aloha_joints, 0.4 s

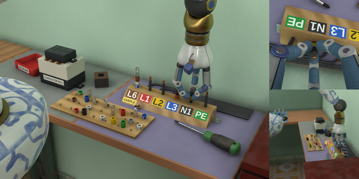R joints 16 57 0 79 0 44 -96, 593 -153 776, 0 0 -100, 18 98 0, 8, tips 0 -12 146, 11 6 146, -10 6 147. Torso joints 519. Base. Camera -151 -544 1243, 69 54 -48, 62 -78 1
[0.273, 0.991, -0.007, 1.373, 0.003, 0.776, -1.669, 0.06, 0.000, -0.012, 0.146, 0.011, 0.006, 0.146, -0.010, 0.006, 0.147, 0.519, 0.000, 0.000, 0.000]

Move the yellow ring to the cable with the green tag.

[0.276, 0.939, -0.005, 1.386, 0.000, 0.815, -1.668, 0.00, 0.000, -0.002, 0.141, -0.002, -0.001, 0.138, 0.004, -0.003, 0.138, 0.519, 0.000, 0.000, 0.000]
